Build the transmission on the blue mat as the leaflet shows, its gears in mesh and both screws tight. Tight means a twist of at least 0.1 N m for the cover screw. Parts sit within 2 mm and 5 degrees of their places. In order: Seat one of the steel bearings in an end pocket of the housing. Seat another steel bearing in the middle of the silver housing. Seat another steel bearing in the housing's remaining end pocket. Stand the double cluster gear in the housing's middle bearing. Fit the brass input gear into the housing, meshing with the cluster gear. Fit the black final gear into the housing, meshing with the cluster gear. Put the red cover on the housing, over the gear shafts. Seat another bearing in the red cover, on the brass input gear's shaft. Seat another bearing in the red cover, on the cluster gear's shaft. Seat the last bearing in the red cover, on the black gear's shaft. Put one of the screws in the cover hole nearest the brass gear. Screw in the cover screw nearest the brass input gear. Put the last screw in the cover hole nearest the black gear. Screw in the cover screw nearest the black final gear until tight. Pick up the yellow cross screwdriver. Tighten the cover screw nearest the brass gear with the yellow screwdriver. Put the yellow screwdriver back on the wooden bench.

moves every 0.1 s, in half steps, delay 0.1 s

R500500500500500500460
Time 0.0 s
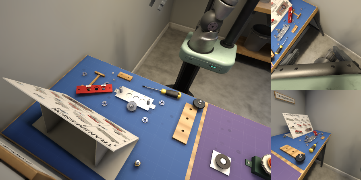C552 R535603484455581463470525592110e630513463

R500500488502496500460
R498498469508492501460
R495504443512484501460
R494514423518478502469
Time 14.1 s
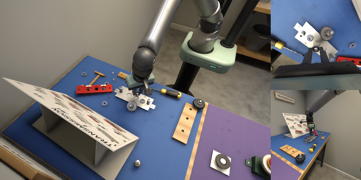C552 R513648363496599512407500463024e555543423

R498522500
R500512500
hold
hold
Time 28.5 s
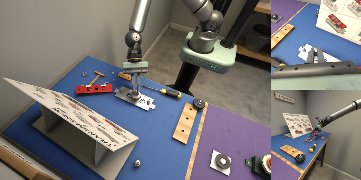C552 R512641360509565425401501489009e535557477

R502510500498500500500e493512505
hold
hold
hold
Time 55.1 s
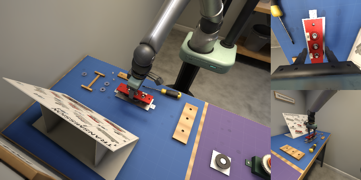C552 R510646364489599505455500410058e565538419

R441474535495536495500
R426486545493544495500
R422496547493546495500
R419506550495546495500
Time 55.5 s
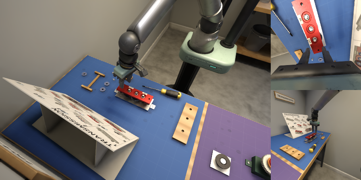C552 R499642371493600504436498423039e561539422

R421516551495546493500
R430526544495544495500e450538514
R439534539497538496500
R454538527499526496500
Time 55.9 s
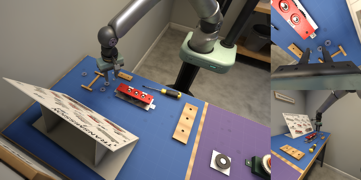C552 R480646383498600501412499453039e551546425

R472540517498516498500
R487532508
R496522503500502502500
hold
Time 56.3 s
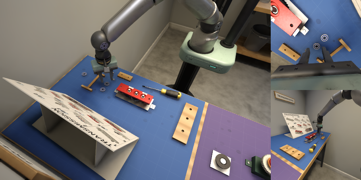C552 R474653386500600500407500463039e545553426

R500504500500500500500
hold
hold
R498514498
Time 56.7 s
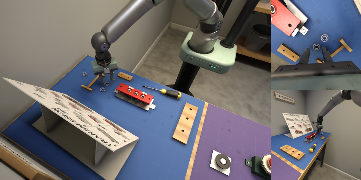C552 R474654386500600500407500463039e544553425

R497528496
R496526498
R500516500
hold
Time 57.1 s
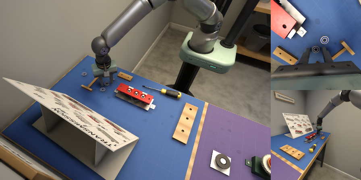C552 R474659386500600500407500463039e543556424

hold
R500500500500500500461
hold
hold
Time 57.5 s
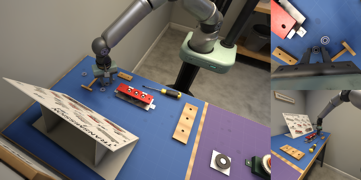C552 R474660386500600500407500463033e543556424

hold
R498496500
R500480500
R504458499
R520440488
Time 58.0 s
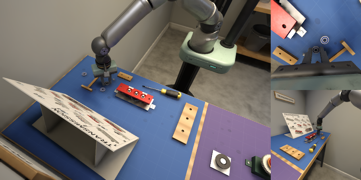C552 R474658386500600500407500463024e543555424

R539432477
R563438464
R578452455
R587464450e551456492
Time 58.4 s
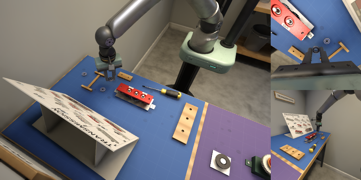C552 R480646382500600500407500463024e551546424

R589472449
R589480449
R591488447
R585496450
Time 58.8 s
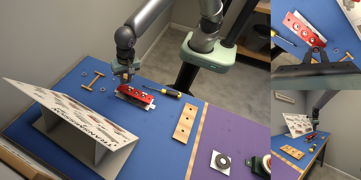C552 R499638371500600500407500463024e563537422

R576502455
R556518469
R535528480
R515528492
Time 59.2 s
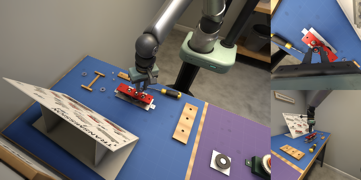C552 R518639360500600500407500463024e571534418

R504522499
R500514500
hold
hold
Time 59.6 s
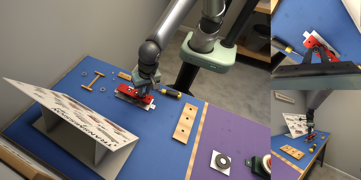C552 R520644359500600500407500463024e571536416

hold
R498504500
R498508500
R498510502
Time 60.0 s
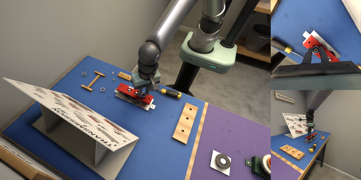C552 R520644359500600500407500463024e570536416

R500510502
R500512500
R500518500
R500520500
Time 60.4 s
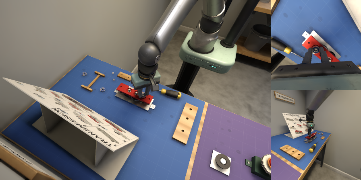C552 R520645359500600500407500463024e570536415

R500524500e490508499
hold
hold
hold
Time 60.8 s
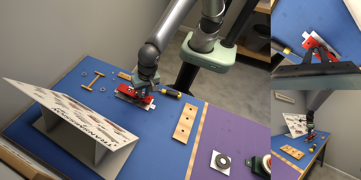C552 R520646359500600500407500463024e569537415

R500506502
R500498502500500500510
R500498502500500500508
hold
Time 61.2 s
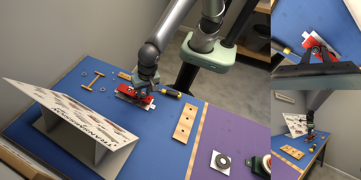C552 R520646359500600500407500463034e569537416

hold
R502498500
R502490500
R500484498
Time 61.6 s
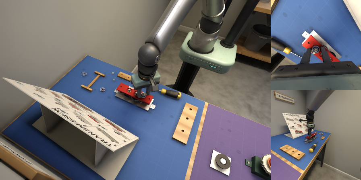C552 R520646359500600500407500463032e569536416

hold
R500496500
R500500500500500500482
R500500500
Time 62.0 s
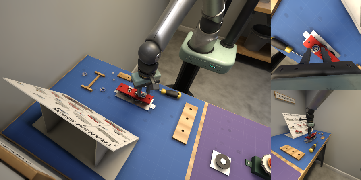C552 R520643359500600500407500463032e570536416

hold
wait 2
R500506500
R500512500
R500516500
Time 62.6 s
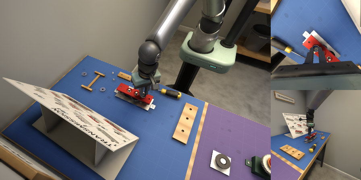C552 R520644359500600500407500463014e570536416

R500516500
R500518500
R500526500
R500532500
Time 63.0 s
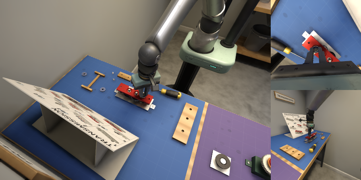C552 R520645359500600500407499463014e570536416

R500536500
hold
hold
R500518500
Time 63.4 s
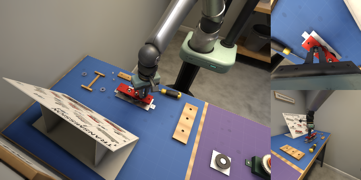C552 R520647359500600499407499463014e569537415

R500508500
R500500500
R500490502
R494478503
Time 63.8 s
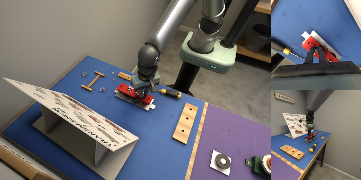C552 R520647359500600500407500463014e569537415

R481470506500498500524
R454474514
R431484524500496500500
R416496530500494500500
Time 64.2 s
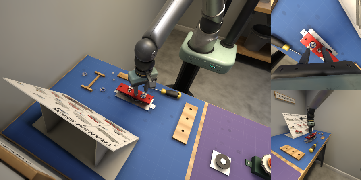C552 R515641361500600500407500462038e568536417

R409502531e448530512
R407504531500496500500e446536513
R407508531500494500500e448540510
R411512531500494500500e449544508
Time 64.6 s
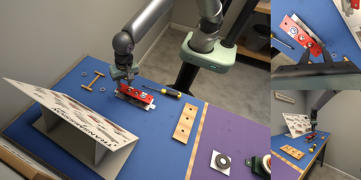C552 R495641368500600500409500459038e558543420

R411516531500494502500e449548508
R418522530
R429528523500496500500
R456538515
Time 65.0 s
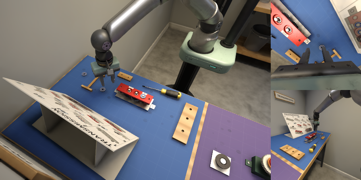C552 R478644374500600500411500455038e547553421

R481544506
R496534501
R500522500
R502512500
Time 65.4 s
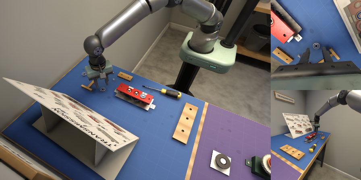C552 R470653376500600500411500454038e541561421

hold
hold
hold
R498516498
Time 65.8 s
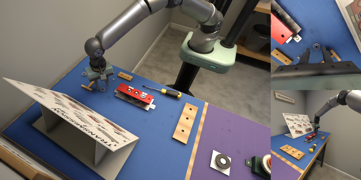C552 R470654377500600500411500454038e541561421

R497530496
R499528496
R500516498
hold
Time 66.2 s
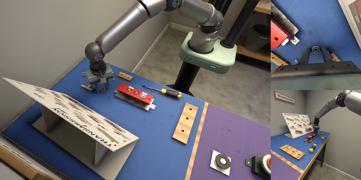C552 R470659376500600500411500454038e540564420

hold
R500500502500500500461
hold
R500500500
